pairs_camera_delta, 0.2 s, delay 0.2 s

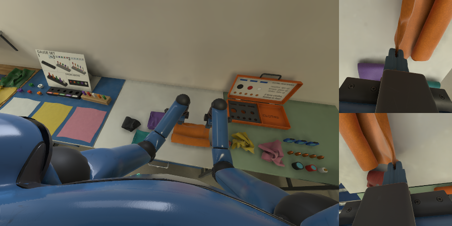R 255 87 844, -1 56 83, 18 -81 56, 4. L 71 62 861, 0 56 83, -17 81 -56, 4. Base. Head 10 58. Camera 1659, 0 -53 -85

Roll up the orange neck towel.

R: position x=-5 y=+14 z=-24 rotation rx=+4.7 ry=+0.8 rz=-0.5 grip=-4 | L: position x=-6 y=+14 z=-23 rotation rx=+4.6 ry=+0.6 rz=-0.5 grip=-4 | base forward=+0 left=+0 turn_left=+0.0 | head pan=+0.1 tilt=+0.0
